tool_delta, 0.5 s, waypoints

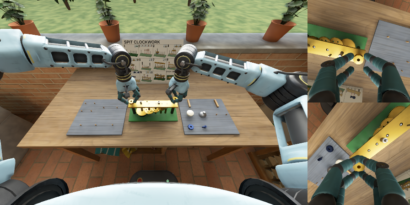R 111 404 339, 0 100 0, -76 0 66, 0, tips 20 -1 130, 19 4 130, -19 3 129, -19 -3 130. L -119 402 336, 0 100 0, -97 0 -23, 21, tips 19 19 131, 19 -19 131, -19 -19 131, -19 19 131. Base. Head 0 52. Camera 552, 0 79 61, 100 0 0

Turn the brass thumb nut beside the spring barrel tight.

R501499505500500500501t499505498i500491495m500493496r500508496 L500499512500500500501t500501500i500500500m500500500r500500500 B500500500
